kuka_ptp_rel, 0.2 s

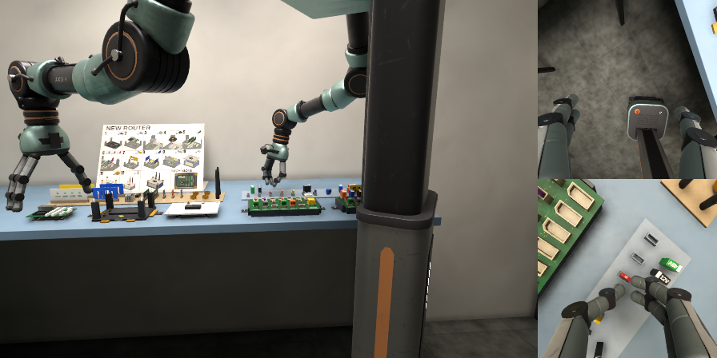R joints -8 33 76 44 -62 6, 391 -448 58, 17 11 -98, 94 -30 13, 7, tips 0 -12 145, 12 13 146, -12 12 146. L joints 24 0 69 0 -93 90, 545 237 155, 0 0 -100, 0 -100 0, 126, tips 0 75 145, 12 -74 147, -12 -74 147. Torso joints 937. Base. Camera -186 606 334, 48 -85 -21, -87 -49 -1

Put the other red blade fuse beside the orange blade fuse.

R: PTP_REL {A1 2.19, A2 -1.72, A3 -1.22, A4 -4.57, A5 -3.05, A6 -0.53}
R: GRIP(10.9)
R: SET_thumb({thumb_x 0.0, thumb_y -1.8, thumb_z 0.9})
R: SET_index({index_x 0.0, index_y 1.6, index_z 0.9})
R: SET_middle({middle_x 0.0, middle_y 1.7, middle_z 1.2})
L: PTP_REL {A1 -0.06, A2 -0.02, A3 0.11, A4 -0.03, A5 -0.04, A6 0.01}
